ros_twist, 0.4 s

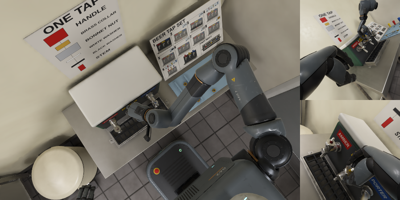R 468 -1 985, 1 0 -100, 94 35 1, 32, tips 16 21 124, 26 70 125, 6 70 124, -13 40 64. L 330 370 976, 37 -39 -84, -60 59 -54, 22, tips 17 -27 123, 25 -66 124, 6 -66 125, -14 -66 121. Base. Camera 316 44 2107, 15 -12 -98, -64 -76 0

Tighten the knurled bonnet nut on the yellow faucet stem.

right_twist: {linear: {x: -0.003, y: 0.000, z: -0.001}, angular: {x: -0.02, y: -0.01, z: 2.09}}
right_gripper: {position: 0.032}
right_thumb: {thumb_x: 0.000, thumb_y: 0.000, thumb_z: 0.000}
right_index: {index_x: 0.000, index_y: 0.000, index_z: 0.000}
right_middle: {middle_x: 0.000, middle_y: 0.001, middle_z: 0.002}
right_ring: {ring_x: 0.000, ring_y: 0.000, ring_z: 0.000}
left_twist: {linear: {x: -0.002, y: 0.001, z: 0.001}, angular: {x: 0.00, y: 0.00, z: 0.00}}
left_gripper: {position: 0.022}
left_thumb: {thumb_x: 0.000, thumb_y: 0.000, thumb_z: 0.000}
left_index: {index_x: 0.000, index_y: 0.000, index_z: 0.000}
left_middle: {middle_x: 0.000, middle_y: 0.000, middle_z: 0.000}
left_ring: {ring_x: 0.000, ring_y: 0.000, ring_z: 0.000}
cmd_vel: {linear: {x: 0.000, y: 0.000}, angular: {z: 0.000}}
